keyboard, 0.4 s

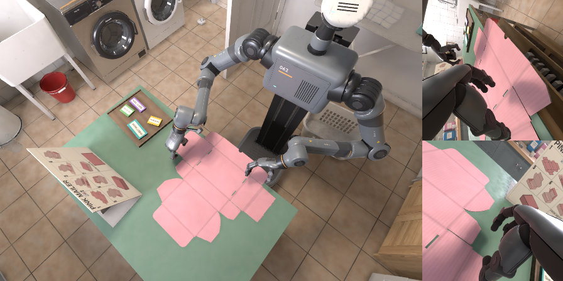R -163 1032 434, 7 100 7, -64 10 -76, 31, tips 17 14 112, 27 79 113, 6 44 75, -13 40 66. L 217 1053 305, -29 79 -53, 84 -6 -54, 80, tips 17 2 124, 28 -95 125, 6 -95 125, -17 -96 121. Base. Camera 1124, -1 91 42, 100 1 0

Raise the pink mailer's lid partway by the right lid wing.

R> a46 f21 s75 q7 l1 x11 thumb 1 1 -1 index 0 -1 -1 L> a10 f24 w78 k2 e3 l3 x1
